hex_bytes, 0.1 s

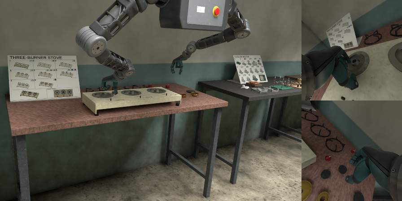R 215 315 1936, 0 100 0, -74 0 67, 45, tips 15 17 124, 24 76 126, 6 77 126, -10 40 66. L -226 389 1487, -15 98 16, 86 20 -47, 25, tips 16 -17 107, 17 -71 107, 6 -43 74, -10 -40 66. Base. Camera 490, 2 27 96, 100 -6 0

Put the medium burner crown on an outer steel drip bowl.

8008008008008008008908008008008008008008008008008008008007FF7FC7DD800800800CC4800800800800800800800800800800800800800800800
